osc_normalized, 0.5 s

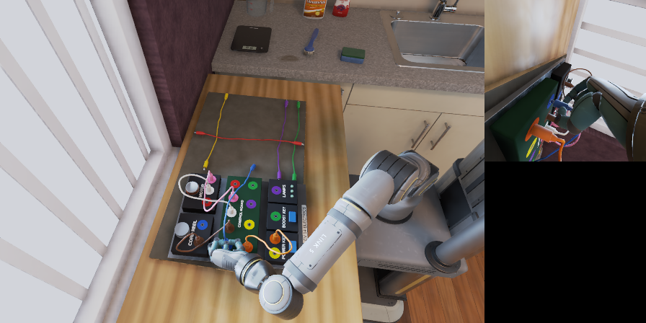R 529 244 967, 14 -84 -52, 99 14 4, 1, tips 15 28 90, 16 47 91, 6 38 53. Base. Camera 448 507 1623, 9 -61 -79, -99 -14 -1

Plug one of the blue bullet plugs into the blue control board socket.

[-0.012, -0.004, -0.043, 0.000, 0.000, 0.000, 1.00, 0.006, 0.007, -0.006, 0.007, -0.012, -0.006, 0.000, 0.000, 0.000, 0.000, 0.000, 0.000]
